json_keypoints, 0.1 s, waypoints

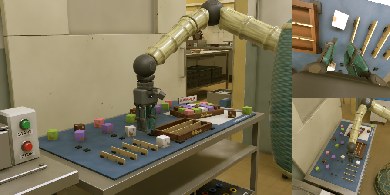R 630 120 80, 0 -1 -100, 28 96 -1, 30. Camera -28 1115 427, 54 -82 -19, -84 -55 -2
{"arm": {"points": [630.0, 120.4, 199.8, 622.9, 95.6, 80.0, 636.8, 143.6, 79.7]}}

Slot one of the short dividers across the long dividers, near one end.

{"arm": {"points": [634.8, 147.1, 191.9, 630.7, 122.6, 71.8, 639.7, 171.8, 71.9]}}
